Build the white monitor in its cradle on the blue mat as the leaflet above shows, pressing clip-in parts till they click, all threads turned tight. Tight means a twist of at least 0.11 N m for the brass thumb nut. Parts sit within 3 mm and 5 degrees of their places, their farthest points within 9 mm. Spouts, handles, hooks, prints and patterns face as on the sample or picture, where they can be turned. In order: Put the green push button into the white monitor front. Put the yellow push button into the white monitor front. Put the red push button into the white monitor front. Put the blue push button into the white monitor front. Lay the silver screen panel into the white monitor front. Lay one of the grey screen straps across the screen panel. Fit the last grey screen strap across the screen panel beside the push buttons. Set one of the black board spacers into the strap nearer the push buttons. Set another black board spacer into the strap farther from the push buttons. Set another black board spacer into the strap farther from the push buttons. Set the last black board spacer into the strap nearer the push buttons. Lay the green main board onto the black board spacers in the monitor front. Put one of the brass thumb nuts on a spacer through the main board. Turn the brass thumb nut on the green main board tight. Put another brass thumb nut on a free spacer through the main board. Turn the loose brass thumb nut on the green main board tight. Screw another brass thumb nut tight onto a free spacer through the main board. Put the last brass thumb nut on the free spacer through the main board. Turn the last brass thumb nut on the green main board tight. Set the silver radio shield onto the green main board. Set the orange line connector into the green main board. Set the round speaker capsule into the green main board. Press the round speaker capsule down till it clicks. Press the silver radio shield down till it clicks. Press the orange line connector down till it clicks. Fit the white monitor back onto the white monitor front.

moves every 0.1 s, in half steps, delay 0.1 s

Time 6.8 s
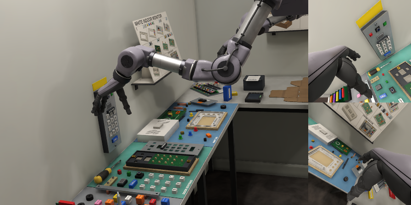C518 R590610731500600500408500538096t515488623i526605624m505606625r484606622l460602603e693544726 L452610571500600500592500461096t515512623i526395624m505394625r484394622l460398603e552578548

hold
B499499503
B498498512
B496496523
B493494535
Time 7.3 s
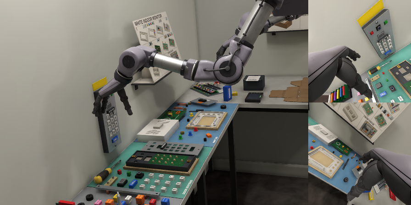C518 R587610730500600500406500535096t515488623i526605624m505606625r484606622l460602603e690544728 L454610566500600500593500465096t515512623i526395624m505394625r484394622l460398603e555578546

B491492546
B489489557
B488488564
B487487569
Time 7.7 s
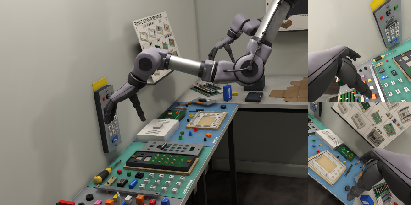C518 R574610725500600500402500520096t515488623i526605624m505606625r484606622l460602603e677544739 L469610541500600500598500480096t515512623i526395624m505394625r484394622l460398603e572578537

B486486575
B485485578
B485485579
B486485579
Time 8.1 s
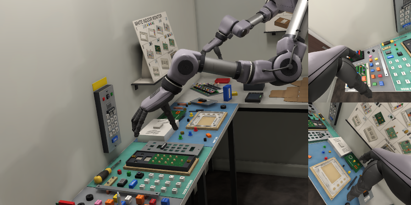C518 R558610713500600500400500497096t515488623i526605624m505606625r484606622l460602603e655544750 L498610510500600500600500503096t515512623i526395624m505394625r484394622l460398603e598578530

B486486577
B487487572
B488488565
B489489557
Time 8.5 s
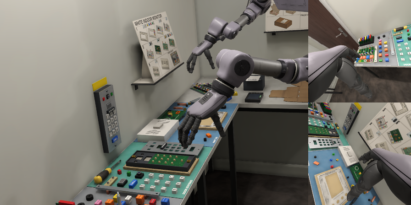C518 R546610699500600500403500476096t515488623i526605624m505606625r484606622l460602603e632544755 L530610487500600500597500524096t515512623i526395624m505394625r484394622l460398603e624578528

B490491549
B492493538
B495495527
B498497515
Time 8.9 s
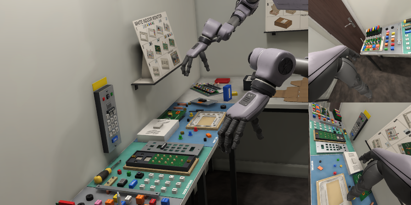C518 R540610690500600500407500464096t515488623i526605624m505606625r484606622l460602603e619544757 L550610478500600500594500535096t515512623i526395624m505394625r484394622l460398603e639578530

hold
hold
hold
hold
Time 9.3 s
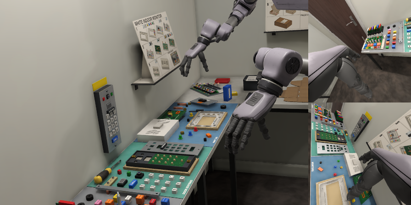C518 R540610689500600500407500464096t515488623i526605624m505606625r484606622l460602603e617544757 L551610478500600500593500536096t515512623i526395624m505394625r484394622l460398603e639578530

hold
Rm500495500r500499500
Rm500471496r502482501l501495503
Rm500447477r504452489l507468506
Ri500499500m500448460r505438461l512441488
Rm500469456r503458449l511445461
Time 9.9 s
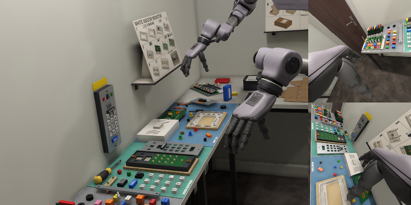C518 R540610689500600500407500464081t515488623i526605624m505563612r487569617l465580610e618544757 L551610478500600500593500536096t515512623i526395624m505394625r484394622l460398603e639578530

Rm500490472r501484458l505471452
Ri500501500m500499489r500497484
Rm500500496r500499494l500500491
Rt500501500i499494501r500500497l500500497
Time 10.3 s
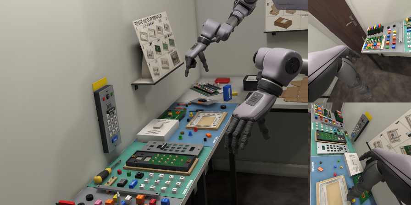C518 R540610689500600500407500464072t515488623i526605624m505544576r489539569l473537561e618544757 L551610478500600500593500536096t515512623i526395624m505394625r484394622l460398603e639578531

R496508497t500504501i499490501m500499499
R489520489t500508501i499489500
R483534476t500510501i499490500
R476546469t500511500i499490500
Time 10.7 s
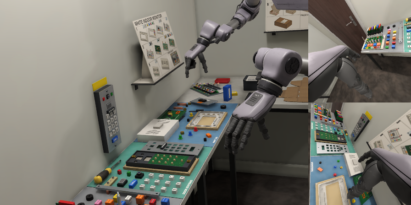C518 R538613688500600500407500464059t515494624i525593625m505543574r489540566l473537560e626562745 L551610478500600500593500536096t515512623i526395624m505394625r484394622l460398603e639578531

R469556461t500510500i499490500
R465566456500498500500t500510500i499490500
R464570454t500511500i499490500
R465568456t500511500i500495500
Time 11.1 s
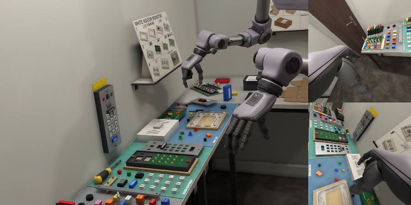C518 R531625679500600500407500463040t515507624i524581626m505543574r489540566l473537560e628584717 L551610478500600500593500536096t515512623i526395624m505394625r484394622l460398603e639578531

R462568454t500510500i500495500
R463568456i499491499m500500499r500500499
R465568458t500497500i500499500m500501500r500501500
R465568458500498502500t500498500i500501500m500500501r500500501
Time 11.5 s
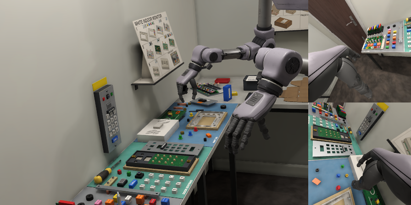C518 R523640669500600500407500463025t515518624i523572625m505543574r489540566l473537560e623591697 L551610478500600500593500536096t515512623i526395624m505394625r484394622l460398603e639578531

R463568456t500502500i500503501m500500501r500500501
R462570454t501515498i499487497m500500499r500500499l500501499
R465566458t500501500i500499500m500500499r500500499l500501500
R469560463500500500500t499499500
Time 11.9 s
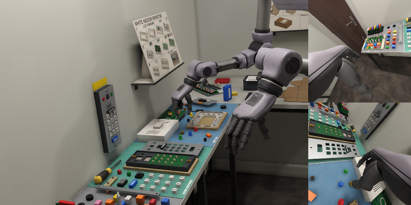C518 R516655660500600500408500462017t516523624i522567624m505544574r489540566l473538559e614593684 L551610478500600500593500536096t515512623i526395624m505394625r484394622l460398603e639578531

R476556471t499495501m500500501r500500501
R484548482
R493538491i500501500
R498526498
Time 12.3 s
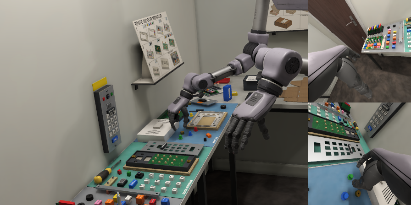C518 R511667654500600500408500462025t515519625i523573626m505544575r489540566l473538559e608592678 L551610478500600500593500536096t515512623i526395624m505394625r484394622l460398603e639578531

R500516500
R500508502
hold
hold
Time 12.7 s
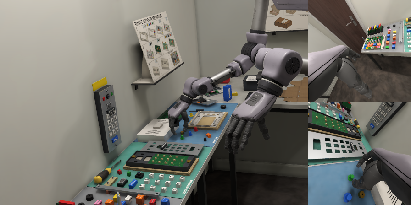C518 R511670654500600500408500462025t515519625i523574625m505544575r489540566l473538559e607592677 L551610478500600500593500536096t515512623i526395624m505394625r484394622l460398603e639578531

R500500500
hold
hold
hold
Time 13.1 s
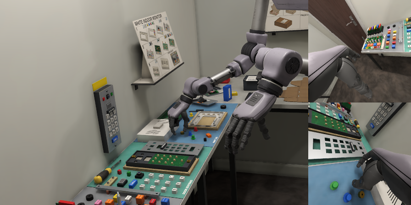C518 R511670654500600500408500462025t515519625i523574625m505544575r489540566l473538559e607592677 L551610478500600500593500536096t515512623i526395624m505394625r484394622l460398603e639578531

R502500500500498500500
R510498497500494500500
R518496496500486500500
R533492490500480500500
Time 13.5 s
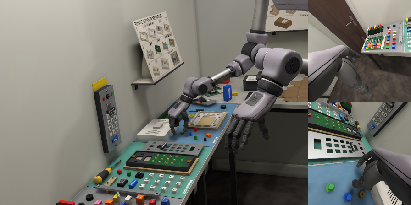C518 R512669654500600500409500459025t515519625i523574625m505544575r489540566l473538559e608592678 L551610478500600500593500536096t515512623i526395624m505394625r484394622l460398603e639578530

R543488487500476500500
R552488484500472500500
R555488485500472500500
R545496489500476500500
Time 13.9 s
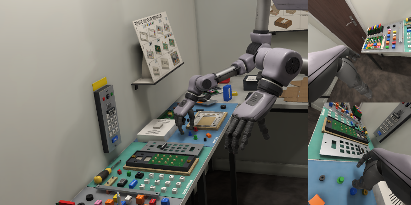C518 R522667651499600500418500443025t515519625i523574625m505544575r489540566l473538559e617593681 L551610478500600500593500536096t515512623i526395624m505394625r484394622l460398603e639578530

R533508490500480500500
R517518494498488498500
R508524497498494498500
R500518500
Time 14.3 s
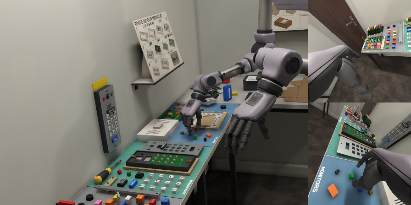C518 R528669649500600500426500433025t515519625i523574625m505544575r489540566l473538559e619593681 L551610478500600500593500536096t515512623i526395624m505394625r484394622l460398603e639578530

hold
hold
hold
R500512500
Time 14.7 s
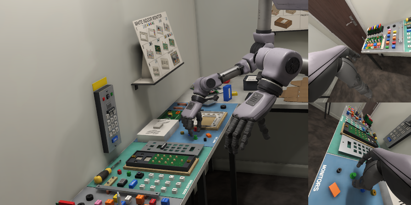C518 R528671649500600500426500433025t515519625i523574625m505544575r489540566l473538559e618593681 L551610478500600500593500536096t515512623i526395624m505394625r484394622l460398603e639578531

R500522500
R500526500
R500526500
R498524500
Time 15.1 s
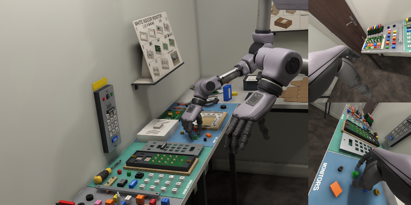C518 R528676649500600500426500433025t515519625i523574625m505544575r489540566l473538559e616593680 L551610478500600500593500536096t515512623i526395624m505394625r484394622l460398603e639578531

R498522500
R502516500
Rt499504500
R506516501t499507499i500496499m500500499r500500499
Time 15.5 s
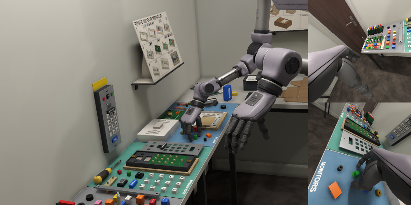C518 R527677649500600500426500433028t516515625i523573625m505544575r489540566l473538559e615593680 L551610478500600500593500536096t515512623i526395624m505394625r484394622l460398603e639577531

Rt499513498i499490498m500500497r500500497l500500498
Rt500520496i499484496
Rt501526495i499481495m500500497r500500497l500500497
Rt499501500i501506502m500500502r500500502l500499502
R503506496t499502501i501509504
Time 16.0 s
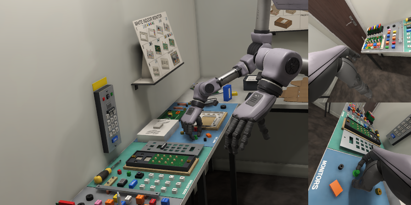C518 R528677650502600501426502433015t517520623i521556621m505544571r489540563l473538557e615593680 L551610478500600500593500536096t515512623i526395624m505394625r484394622l460398603e639578531

R503496496t498503501i500508504l500500502
R506490499t499505501
R504486500t500506500
R502488500t500509499i499492498
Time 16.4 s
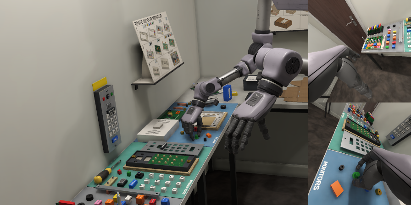C518 R528676649500600500426500433017t515523625i522566626m505544574r489540566l473538559e617593680 L551610478500600500593500536096t515512623i526395624m505394625r484394622l460398603e639578530

Rt502523493i499479492m500500497r500500498l500500498
R500500500t500501500i500502500m500500501r500499500l500500501
Rm500500501r500500501l500500501
Rt500493502i501511503r500500501l500500501
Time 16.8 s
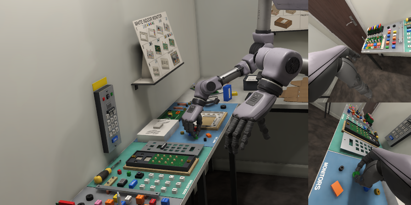C518 R529675649500600500426500433005t515532623i522559624m505544574r489540565l473538559e617593681 L551610478500600500593500536096t515512623i526395624m505394625r484394622l460398603e639578530

Rt500497501i501504501
hold
R502500502i500499500
R504500503
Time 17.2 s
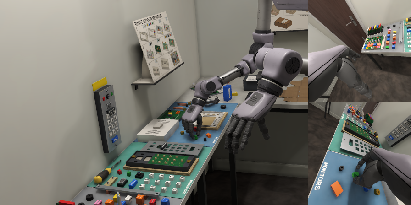C518 R529675650500600500426500433013t515527625i522566626m505544574r489540566l473538560e617593681 L551610478500600500593500536096t515512623i526395624m505394625r484394622l460398603e639578530

hold
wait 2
Rt500504500i500496500
Rt500506500i500494500
Ri500494500
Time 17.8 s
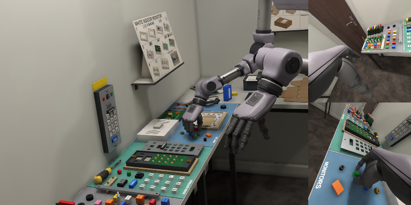C518 R529675650500600500426500433010t515529625i522564626m505544574r489540566l473538560e618593681 L551610478500600500593500536096t515512623i526395624m505394625r484394622l460398603e639578531

Rt500505500i500494500
Rt500505500i500494500
Rt500505500i500493500
Rt500503499i500496498
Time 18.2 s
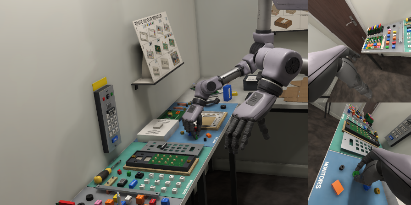C518 R529675650500600500426500433002t515534625i521558627m505544574r489540566l473538560e618593681 L551610478500600500593500536096t515512623i526395624m505394625r484394622l460398603e639578531

Rt501507497i500492496m500500497r500500498l500500498
R500492502r500500497
R500476502500502500500t501510498i499492498m500500497r500500497l500500497
R505468522500508500500t501509498m500500497r500500497
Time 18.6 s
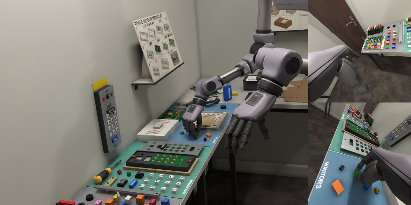C518 R529673650500600500426500433001t514534624i521556625m505544572r489540564l473538558e619593682 L551610478500600500593500536096t515512623i526395624m505394625r484394622l460398603e639578531

R514472551500514500500
R524478584500520502500t503508498i499491497m500500497r500500497l500500498
R528486599498524502500
R531490605498526500500m500500497r500501498l500500498
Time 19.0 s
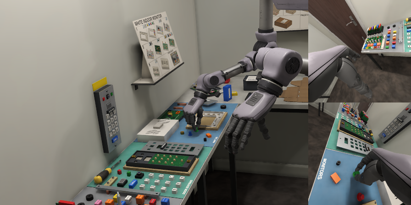C518 R532668663499600500419499442000t514535625i521557626m505544568r489540560l473538555e627592694 L551610478500600500593500536096t515512623i526395624m505394625r484394622l460398603e639577530

R529492605498528500500
R529492605500528502500
R529492605500528502500r500501499l500501499
R531492607498530502500
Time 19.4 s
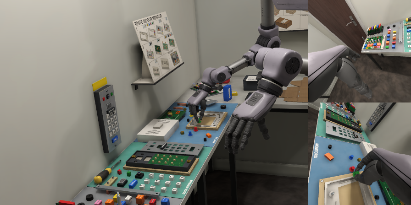C518 R538666685498600499409498460000t514535625i521557626m505544566r488541559l473538554e635585712 L551610478500600500593500536096t515512623i526395624m505394625r484394622l460398603e639577530

R529490607498530502500
R529492605500528502500
R529492605500528502500
R528494595498524500500
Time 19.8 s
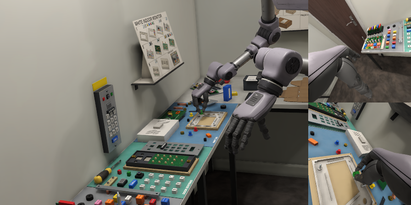C518 R544663708497600498402496480000t514535625i521557626m505544566r488542558l473539553e639575728 L551610478500600500593500536096t515512623i526395624m505394625r484394622l460398603e639578530

R524500586498522500500
R517512560500518502500
R510530533500512502500
R503538512500506500500
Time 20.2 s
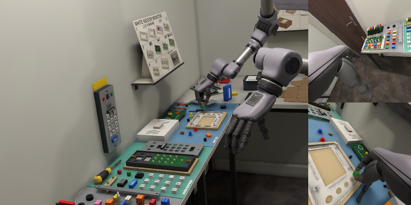C518 R549665724496600498400496494000t514535625i521557626m505544566r488542558l473539553e640571733 L551610478500600500593500536096t515512623i526395624m505394625r484394622l460398603e639578530

R500536504
R500526500
R500514500
hold
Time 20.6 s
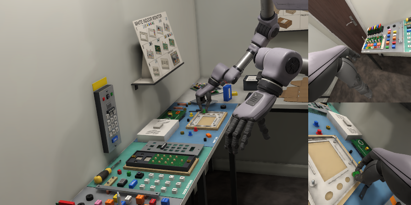C518 R549671725496600498400496496000t514535625i521557626m505544566r488542558l473539553e639575729 L551610478500600500593500536096t515512623i526395624m505394625r484394622l460398603e639578531

R500500500
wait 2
R498502498
R496504498
R496506498
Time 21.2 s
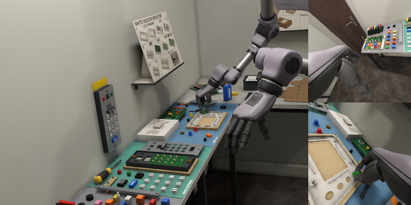C518 R549672725496600498400496496000t514535625i521557626m505544566r488542558l473539553e638575729 L551610478500600500593500536096t515512623i526395624m505394625r484394622l460398603e639578531

R498508500
R500506500
hold
R500504500
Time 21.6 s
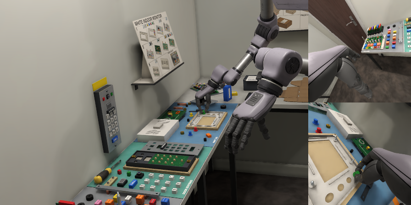C518 R548673725496600498400496496000t514535625i521557626m505544566r488542558l473539553e638576728 L551610478500600500593500536096t515512623i526395624m505394625r484394622l460398603e639578531

hold
Rt503508498i499490496l500501500
hold
R500500500
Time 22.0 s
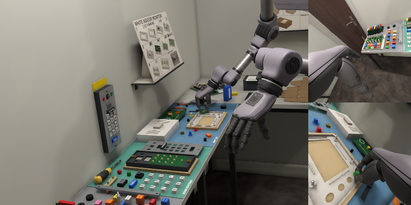C518 R548673725496600498400496496000t515535625i521557626m505544566r488542558l473539553e638576728 L551610478500600500593500536096t515512623i526395624m505394625r484394622l460398603e639578531

R502494500
R502486500
R500488500
hold
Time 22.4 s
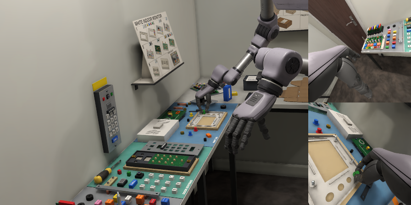C518 R548671725496600498400496496001t515534625i521556626m505544566r488542558l472540553e638575729 L551610478500600500593500536096t515512623i526395624m505394625r484394622l460398603e639578531

hold
R500502500
hold
hold
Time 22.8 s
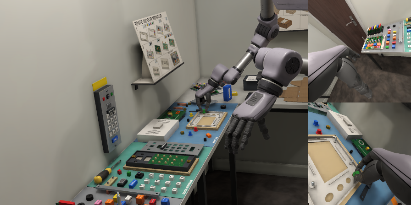C518 R548671725496600498400496496001t515534625i521556626m505544566r488542558l472540553e638575729 L551610478500600500593500536096t515512623i526395624m505394625r484394622l460398603e639578531

hold
R500500502494500501500
R498500502488500501500
R498500504486500502500
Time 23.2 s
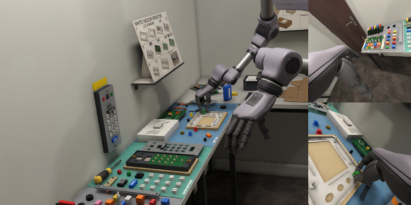C518 R548672725496600495400495496001t515534625i521556626m505544566r488542558l472540553e638574730 L551610478500600500593500536096t515512623i526395624m505394625r484394622l460398603e639578530

R498500504486500500500
R500502504486500500500
R498500502488500499500
R500502500
